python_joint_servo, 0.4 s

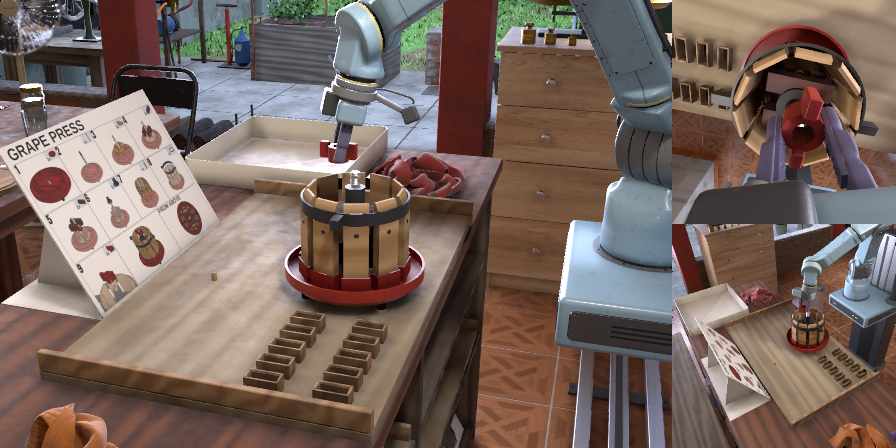R joints -59 34 -61 111 33 56 -65, 530 138 245, 20 9 -98, 40 -91 -1, 29. Torso joints 583. Base. Camera 167 1302 621, 28 -88 -37, -95 -30 0
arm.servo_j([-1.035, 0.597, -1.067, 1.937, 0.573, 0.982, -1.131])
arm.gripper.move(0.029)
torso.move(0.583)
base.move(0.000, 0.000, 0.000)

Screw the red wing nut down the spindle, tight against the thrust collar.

arm.servo_j([-1.091, 0.564, -1.089, 2.032, 0.588, 0.913, -1.116])
arm.gripper.move(0.000)
